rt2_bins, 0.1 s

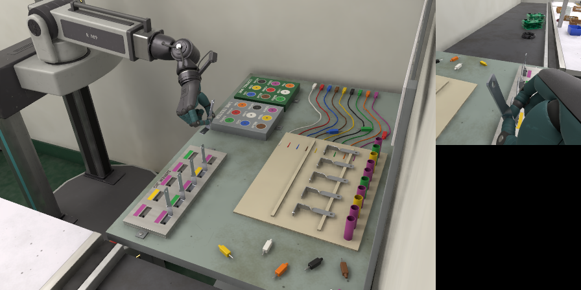R 688 -142 918, 59 -3 -81, -4 -100 1, 0, tips 18 41 103, 20 52 101, 7 32 70, -8 29 65, -17 31 56. Base. Camera 1173 -956 1517, -41 71 -57, 89 45 -7

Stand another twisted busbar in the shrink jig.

0 129 129 114 128 128 128 255 128 128 128 128 128 128 128 128 128 128 128 128 128 128 128 128 128 128
